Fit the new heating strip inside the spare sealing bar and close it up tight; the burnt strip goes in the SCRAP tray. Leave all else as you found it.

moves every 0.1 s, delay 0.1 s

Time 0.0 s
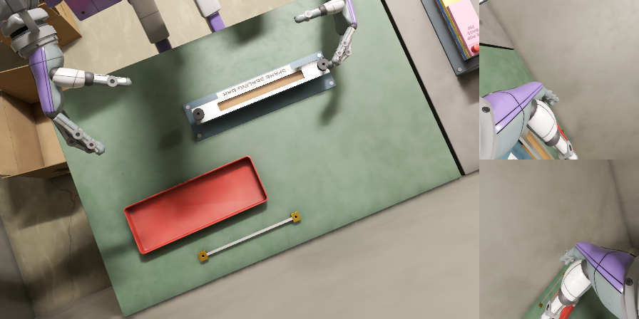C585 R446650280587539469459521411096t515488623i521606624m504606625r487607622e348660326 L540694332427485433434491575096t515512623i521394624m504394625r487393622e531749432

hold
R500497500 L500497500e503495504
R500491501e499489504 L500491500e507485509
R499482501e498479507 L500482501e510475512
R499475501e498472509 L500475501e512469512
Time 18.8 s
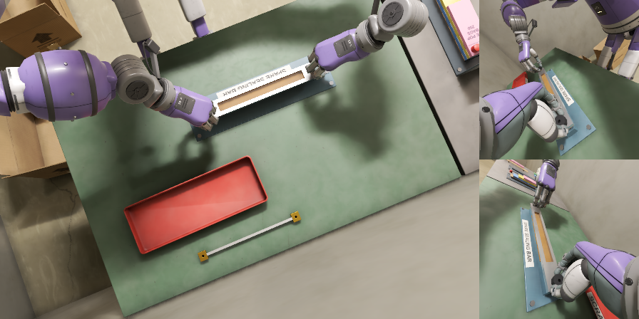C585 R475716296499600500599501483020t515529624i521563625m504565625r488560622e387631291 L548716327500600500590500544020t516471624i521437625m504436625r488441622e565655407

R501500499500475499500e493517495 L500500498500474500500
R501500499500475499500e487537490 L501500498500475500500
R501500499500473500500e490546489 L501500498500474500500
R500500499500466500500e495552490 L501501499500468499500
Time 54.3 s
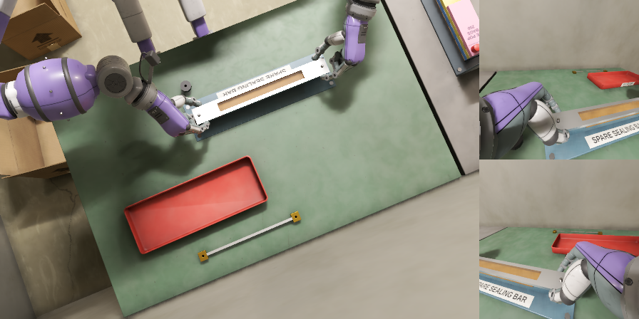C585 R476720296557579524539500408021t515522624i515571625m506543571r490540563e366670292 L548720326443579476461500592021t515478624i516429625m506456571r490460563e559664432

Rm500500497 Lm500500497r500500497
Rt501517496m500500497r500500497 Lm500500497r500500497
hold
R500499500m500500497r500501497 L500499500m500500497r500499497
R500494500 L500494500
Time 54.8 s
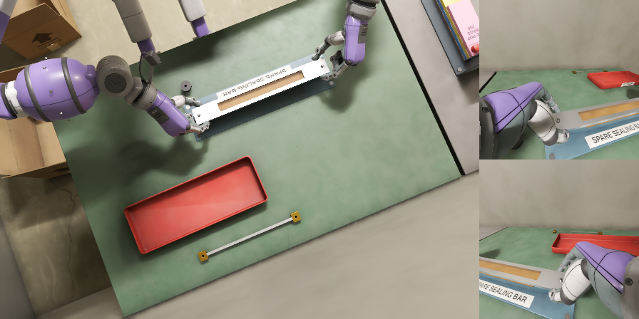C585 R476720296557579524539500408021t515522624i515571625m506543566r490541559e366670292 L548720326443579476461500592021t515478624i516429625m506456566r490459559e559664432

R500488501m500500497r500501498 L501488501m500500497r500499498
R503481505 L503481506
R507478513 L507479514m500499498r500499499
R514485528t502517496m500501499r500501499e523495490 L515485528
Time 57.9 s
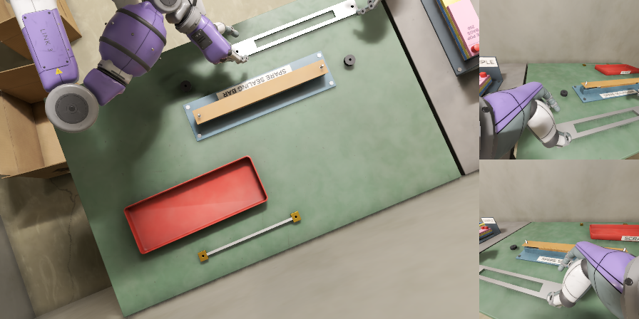C585 R498717336556579524539500408031t516515624i516579625m506543569r490541561e414678288 L568716367443579476461500592032t516485624i515421625m506457569r490460561e540672457

R493481456498500505500e466472490 L470483461501500497500
R493491450498500505500e461477492 L467493458501500497500
R492498450498500505500r500500501e463482496 L466497457501500497500m500500501
R492506452498500505500e468490499 L466499457501500497500r500500501
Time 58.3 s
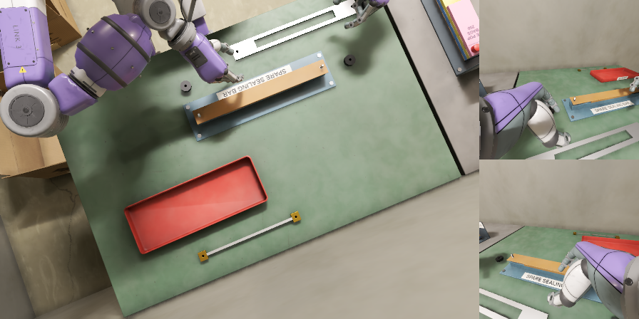C585 R495710318551583522539500408030t515516624i515578625m506543574r490540565e400668285 L556710351447582478461500592029t515484624i515423625m506456574r490460565e545668452

R493514456498500505500e475497501 L466499456501500497500
R495523471e485507502 L467500457501500497500
R498527486e492513502 L467500457501500497500
R499524496 L467506459501499497500
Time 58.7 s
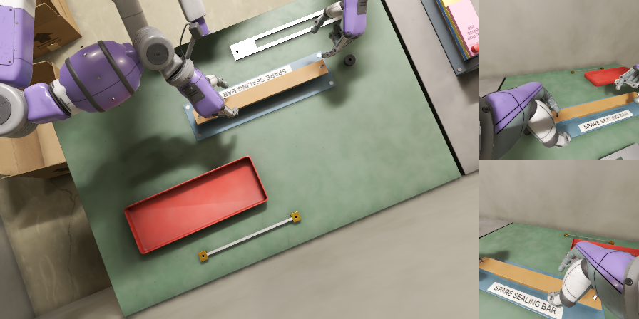C585 R492717303546587520539501408030t515516624i515578625m506543574r490540566e392670285 L542710333451585480462500592029t515484624i515423625m506457574r490460566e556663437

R500516500t500502500i500497500 L471512463501499497500
R500508500t500508500i500492500 L480522474
R500503500t500501500i501499500 L490527486
Rt500506499i501495499m500500499r500500499 L498525496
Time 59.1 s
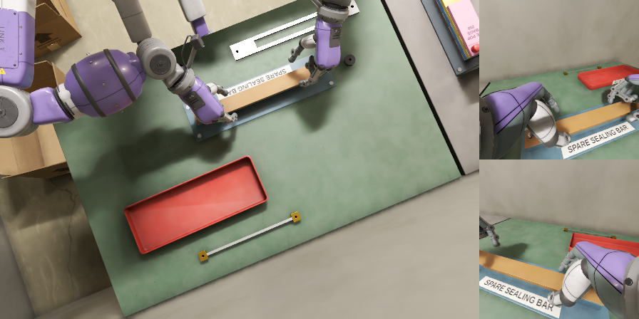C585 R492722302546587520539500408024t515519624i515574625m506543574r490540566e392673286 L532716320454587481462499592029t515484624i515423625m506457574r490460566e562661423

Rt500502500i500497500m500500501r500500501 L500518500
Rt500503500 L500509501
Rt500503501i500498501r500500501
Ri500496500
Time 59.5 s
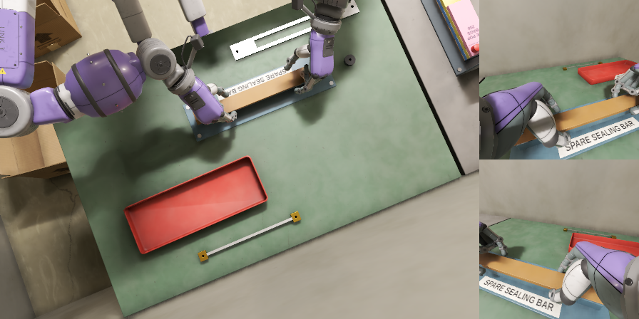C585 R492722302546587520539500408021t515522624i515571625m506543574r490540566e392673286 L531722319454586481461500592029t515484624i515423625m506457574r490460566e562662422

Rt500503499m500500499r500500499 Lt500498500i500503500
Rt500508498i501491498m500500497r500500497 L501500500t500492500i500505500
Rt501513497i502487497 Lt500490500i500506500
Rm500500497r500500497 Lt500496500i500506500
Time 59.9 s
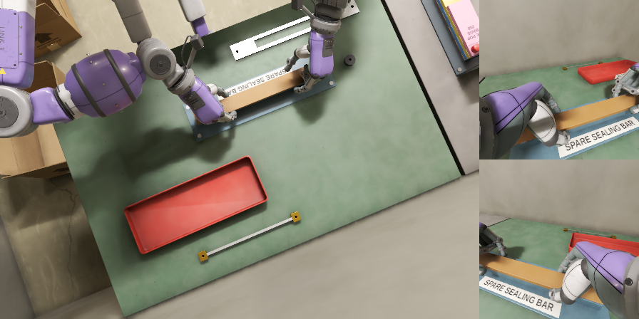C585 R492722302546587520539500408018t515523624i515570625m506543572r490540564e392673286 L532722319454586481461500592021t515478624i515427626m506457574r490460566e562662422

Rt501514497i502486497m500500497r500500497 Lt500497500i500506500
Rm500500497r500500497 Li501504499
Rm500500497r500500497 Lt501492498i502508498m500500498r500499498
Rt501514497m500500497r500500497 Lt501486497i502512497m500500497r500500497
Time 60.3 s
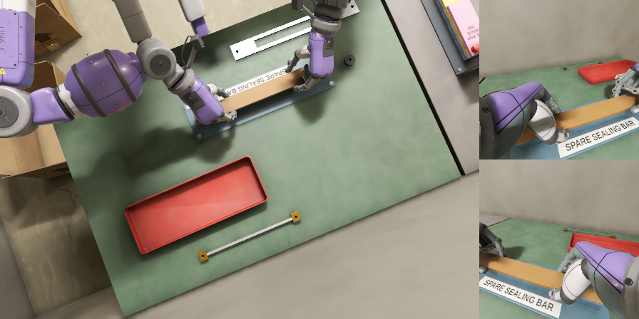C585 R492722302546587520539500408018t515523624i516569625m506543569r490540561e392673286 L532722319454586481461500592019t515477624i515430625m506457574r490460566e562662422

Lt501486497i501512497m500500497
Rm500500497r500501497 Lt501486497i501513497m500500497r500500497
Lm500500497r500500497
Lm500500497
Ri501486496m500501498r500501499 Lm500500497r500500497
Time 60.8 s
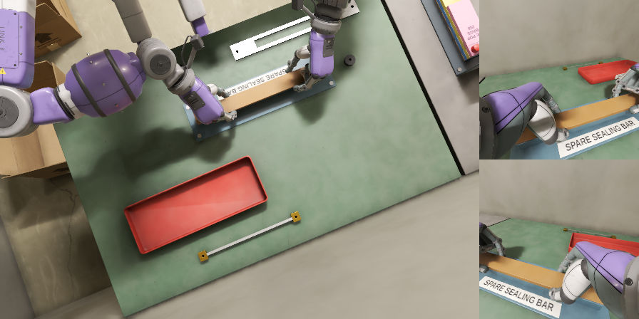C585 R492722302546587520539500408018t516523624i516569625m506543565r490541557e392673286 L532722319454586481461500592018t515476624i515430625m506456569r490460561e562662422

R500499500 L500499500
R500494500 L500494500m500500497r500499497
R500488500m500501499r500502499 L500488500
R502480499 L502480499m500500497r500499498
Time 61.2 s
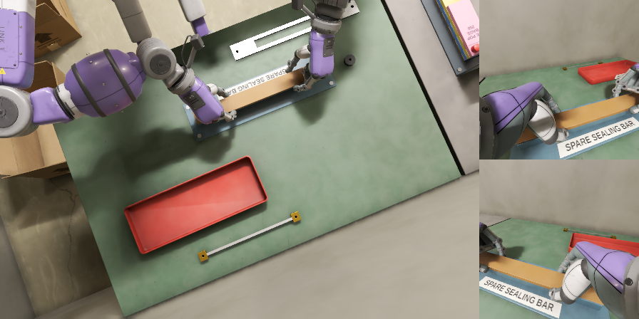C585 R492721303546586520539500408018t515523624i515569625m506544563r490542556e392672286 L532721319454586481461500592018t515476624i515430625m507456566r490459558e562662422

R507475496e508482498 L507475497
R522480490e519483497 L522479490
R537488484 L538488483m500499499r500499499
R547495479 L547496479
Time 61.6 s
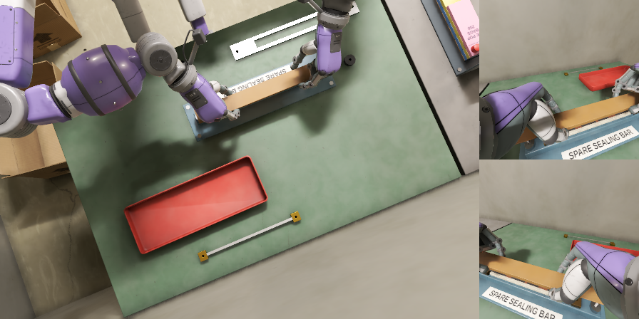C585 R498713300546586520539500408019t515523624i515569625m506545563r490544555e399666285 L537712317454587481461500592018t515476624i515430625m507456564r490459557e562661421

R548498478 L548499478
R548501478e541499505 L548501478e505495476
R547505479e540500507 L547504479e504495474
R543514480e538507509 L544513481
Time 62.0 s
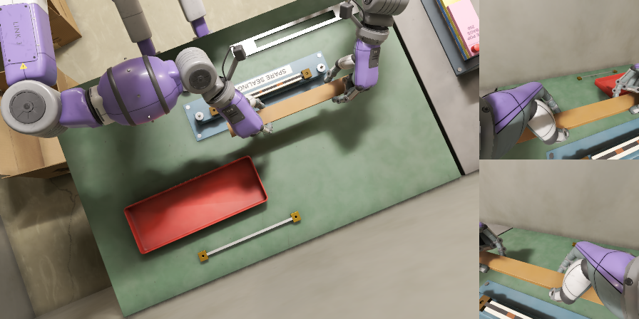C585 R518712291546587520539501408019t515523624i515569625m506545563r490544555e415665286 L557712308453586481461499592018t515476624i515430625m507455563r490458556e564659412

R538525483e534515511 L538525483
R526533488e525520510 L526532488
R514534493e514520508 L514532494
R504529498 L505527498
